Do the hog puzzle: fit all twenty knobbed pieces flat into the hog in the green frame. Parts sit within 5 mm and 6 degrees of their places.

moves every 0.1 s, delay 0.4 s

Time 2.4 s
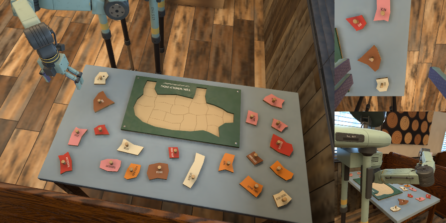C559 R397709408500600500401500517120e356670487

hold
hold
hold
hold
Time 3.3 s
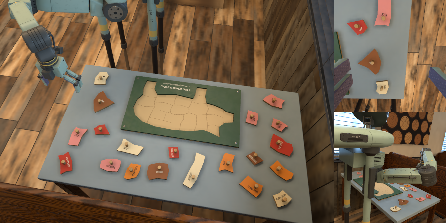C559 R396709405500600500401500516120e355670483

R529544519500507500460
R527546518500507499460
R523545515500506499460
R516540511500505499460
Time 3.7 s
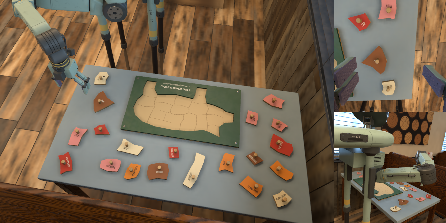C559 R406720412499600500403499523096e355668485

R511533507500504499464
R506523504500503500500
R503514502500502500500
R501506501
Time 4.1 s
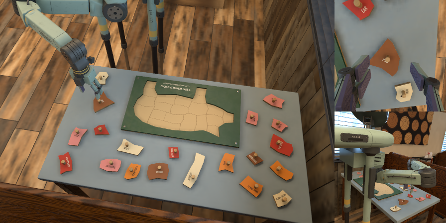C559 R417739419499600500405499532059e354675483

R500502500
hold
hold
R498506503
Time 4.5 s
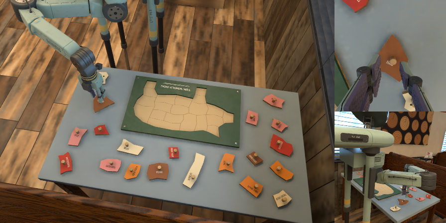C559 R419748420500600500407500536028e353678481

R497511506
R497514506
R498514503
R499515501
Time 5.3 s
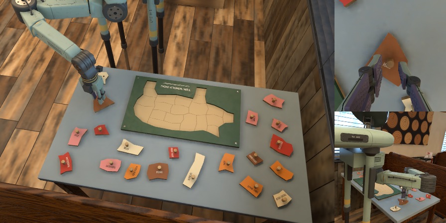C559 R418755422500600500407500536028e353681483

hold
R500500500500500500485
hold
hold
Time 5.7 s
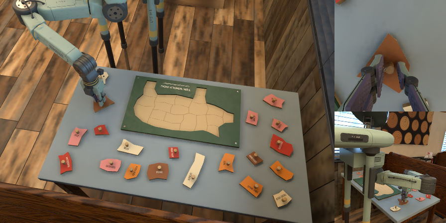C559 R418759422500600500407500536023e353683483

hold
hold
R500500500500500500495
hold
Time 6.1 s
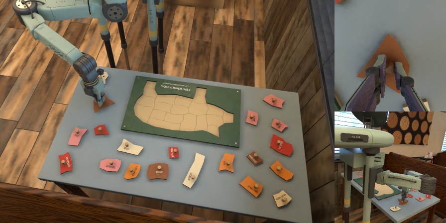C559 R418759422500600500407500536013e353683483

hold
R501484500
R503470500500499500500
R510469497500496500500
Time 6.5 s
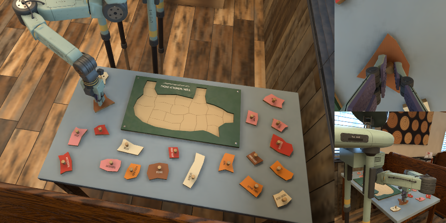C559 R418759422500600500407500536012e353683483

R520479494500493500500
R532487490500489500500
R541493488500486500500
R548497486500483500500
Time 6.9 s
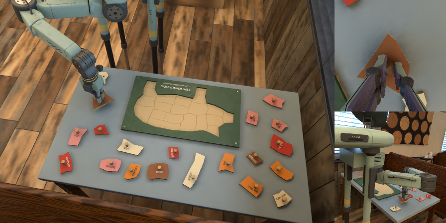C559 R420750422500600500406500534012e353678482

R552499485500481499500
R552500485500481499500
R553500485500482499500
R550500486499483500500
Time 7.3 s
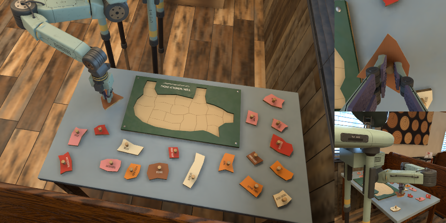C559 R436746417499600500401499515012e360676464

R546500487499484500500
R535500490500487499500
R526501493500490499500
R516506496
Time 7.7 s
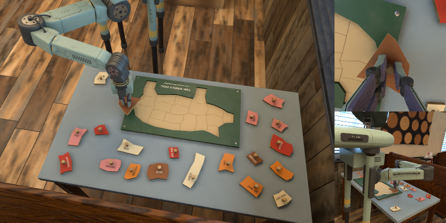C559 R458746410500600500401500488012e374677443

R507512498499498500500
R501518499
R500520500
R500513500
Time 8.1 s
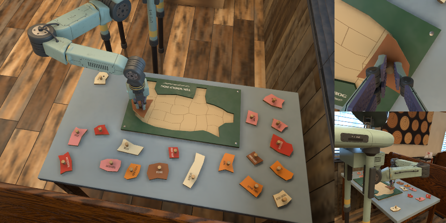C559 R469746407500600500404500473012e383677435

hold
hold
hold
hold
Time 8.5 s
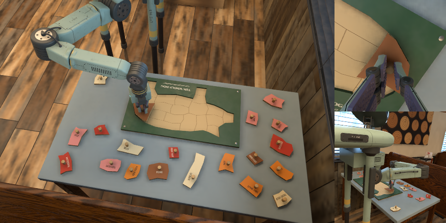C559 R470754407500600500404500473012e385681433

R500501500
R500504500
R500506500
R500506500
R499505500500499500500
R499505499
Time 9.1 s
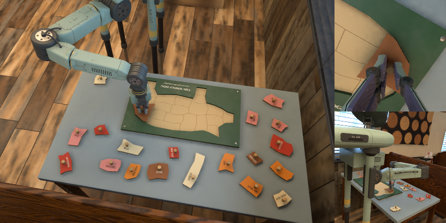C559 R470755407500600500404500473012e385682433

R499503499
hold
hold
R500500500500500500510
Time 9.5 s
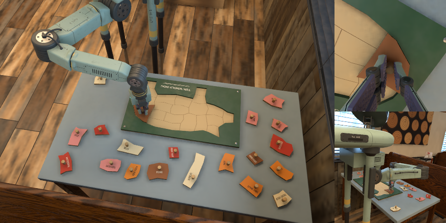C559 R470757407500600500404500472012e384683433

R500500500500500500509
hold
hold
hold
hold
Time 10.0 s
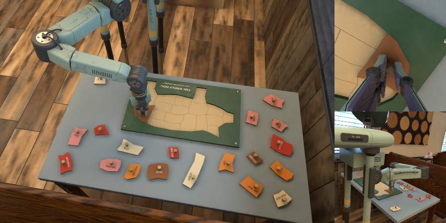C559 R470757407500600500404500472014e384683433

R499487500500500500507
R497475499
R489476495500501500500
R479486490501502500500e486498512
R466494483501503500500
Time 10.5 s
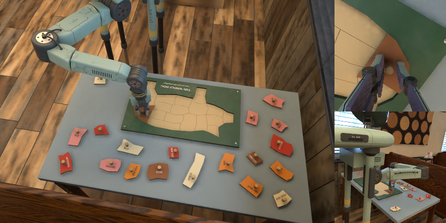C559 R470757407500600500404500472021e384682433

R457498479500503500500
R450499476500504500500
R448500475500504500500
R447501475500504500500
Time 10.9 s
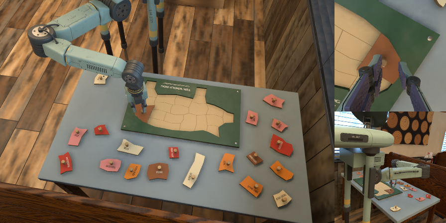C559 R464749404500600500404500474028e379680438

R451503477500504501500
R459505480500504501500
R468506484
R477507489499502500500
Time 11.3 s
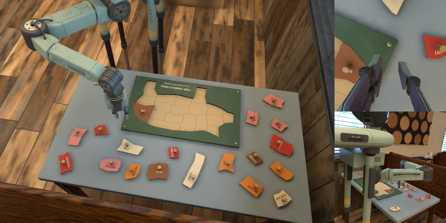C559 R443748394501600500402501479028e369680449

R486506493
R493504497
hold
hold
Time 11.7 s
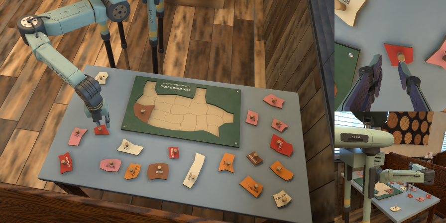C559 R428750386500600501401501483028e366682452

hold
hold
R501507500
R501515499
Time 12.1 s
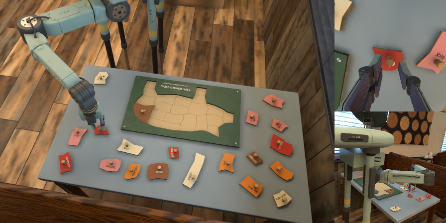C559 R424752385501600500401501484028e365683454

R501517499
R500513500500500500495
R499508500
R500504500
R500502500
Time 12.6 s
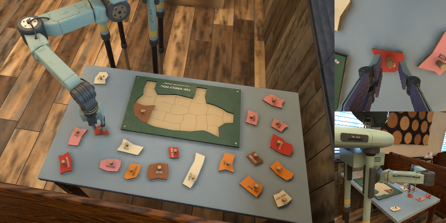C559 R424756385500600500401500484028e366685453

hold
hold
R500499500500500500485
hold
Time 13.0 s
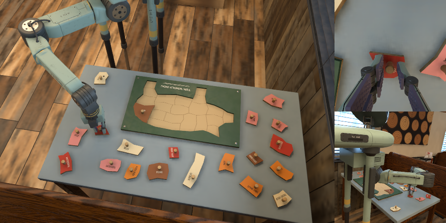C559 R424759384500600500401500484023e366686453

R500500500
hold
hold
hold
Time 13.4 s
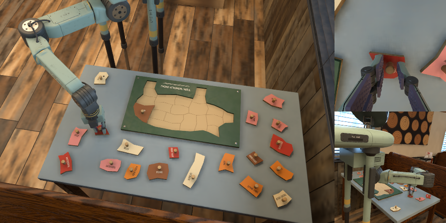C559 R424759385500600500401500484020e365686453

R500500500500500500495
hold
hold
hold
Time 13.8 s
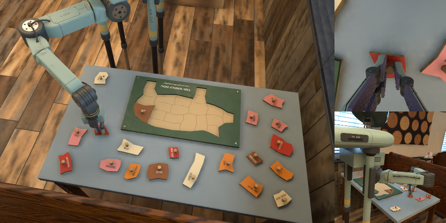C559 R424759385500600500401500484012e365686453

hold
R501485500
R504470500
R514468500500502500500
R527478500500504500500
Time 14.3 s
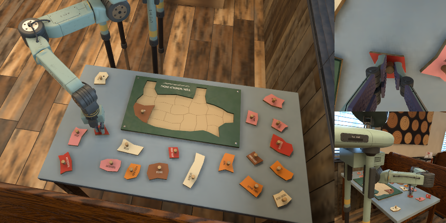C559 R424759385500600500401500484012e365686453

R541488500501505501500
R553493500501506500500
R562497501500507500500
R567499501500508500500
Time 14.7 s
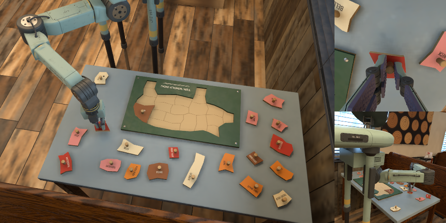C559 R430748385500600500401500487012e368680451

R569500501500509499500
R568500500500509499500
R569500500499508499500
R569500500499508500500
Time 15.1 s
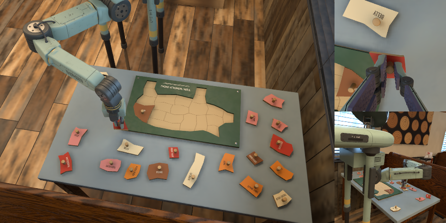C559 R454746385499600501400499497012e381678436

R567500501499508500500
R568500501499509499500
R569500500499509499500
R569500500500508499500
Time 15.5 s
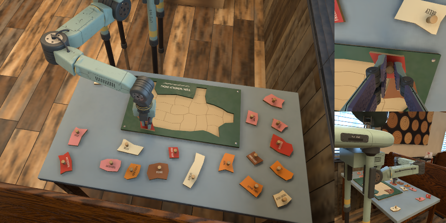C559 R483746385499600501400499510012e402678423

R568500500500508499500
R568500501499508499500
R564500501499508500500
R559500500499507499500
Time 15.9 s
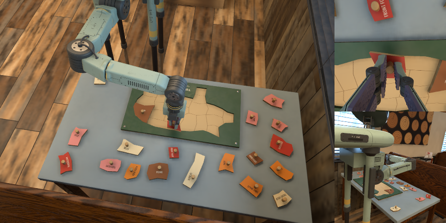C559 R512746385499600501403499522012e428679415

R547501499499506499500
R534502499499504499500
R519506499499502499500
R509512499
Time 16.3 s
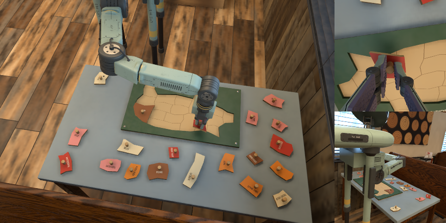C559 R540746385499600501406499533012e455681415

R502518499
R500520499500501500500
R499514500
R499505500500500500500
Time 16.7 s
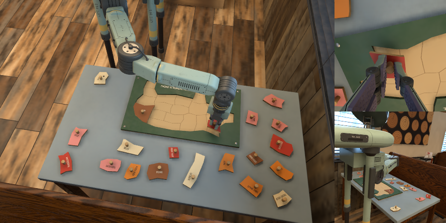C559 R550748385500600500407500537012e465683417

hold
R500500500
hold
hold
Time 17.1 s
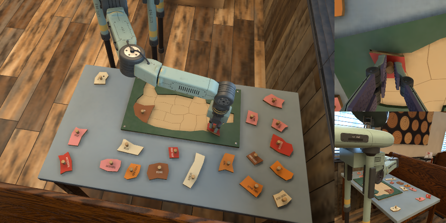C559 R550754385500600500407500538012e465686417

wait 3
R500501500
R500504500
R500506500
R501506500
R501505499
R501505499
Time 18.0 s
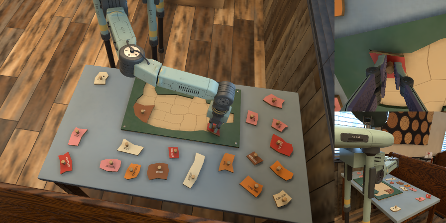C559 R550754385500600500407500538012e465686417

R501503499
hold
R500501500
hold
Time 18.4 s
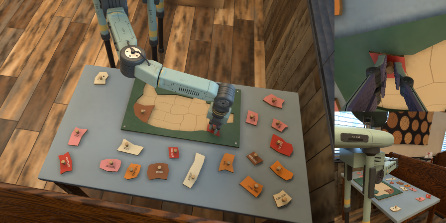C559 R550757385500600500407500538012e466687417

R500501500500500500510
R500501500500500500509
hold
hold
hold
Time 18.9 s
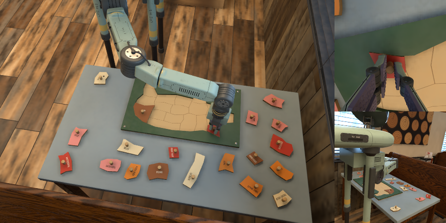C559 R550757385500600500407500538012e466688417

hold
R500486499500500500507
R497474498
R489475494
R480486488
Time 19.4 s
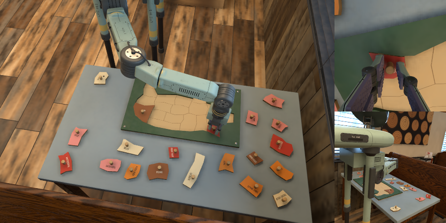C559 R550758385500600500407500538021e466688417

R469495481
R461498477500499500500
R455498473
R451499470
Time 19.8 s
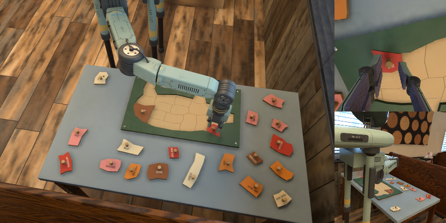C559 R547749383500600500407500538028e462683416

R452501470
R453503472
R462505478500499501500
R470506482
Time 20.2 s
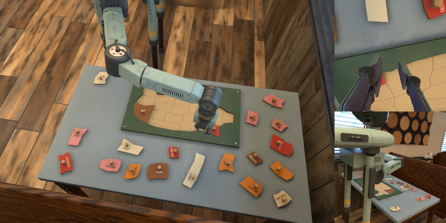C559 R530748373500600500407501537028e448682414

R480507488
R487507492500500500500
R494505496
hold
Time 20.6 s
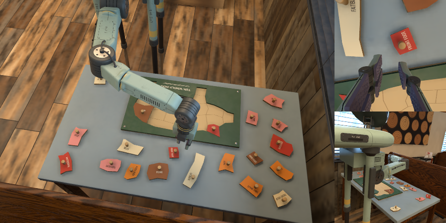C559 R513749363500600500407500537028e439683414

hold
hold
R500507500
R500515500
